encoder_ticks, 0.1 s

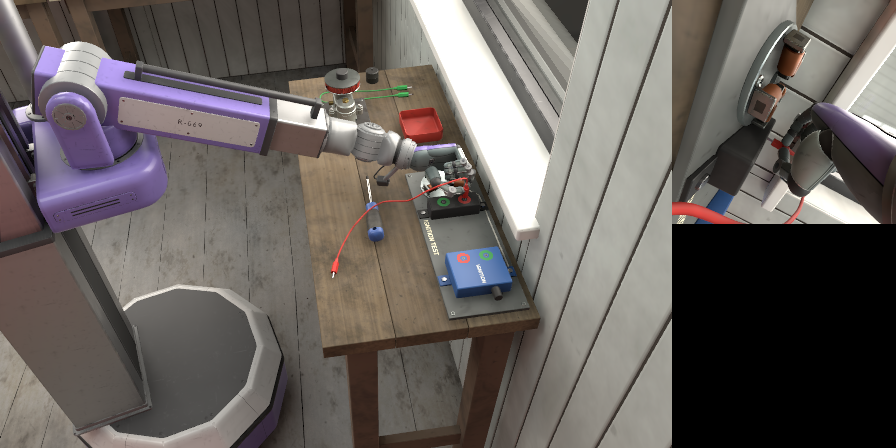R joints 15 69 85 -109 -25 34, 712 -299 66, 22 -95 -24, 97 22 0, 0, tips 17 39 104, 20 56 104, 7 33 70, -8 29 64, -17 31 57. Torso joints 630. Camera 175 -1084 950, 21 66 -72, 93 -36 -6
2220,2836,85,807,1762,2439,0,17,39,104,20,56,104,7,33,70,-8,29,64,-17,31,57,630

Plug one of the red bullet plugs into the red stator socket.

2219,2834,86,805,1762,2442,0,21,61,82,23,38,92,7,32,70,-9,29,64,-16,31,58,630
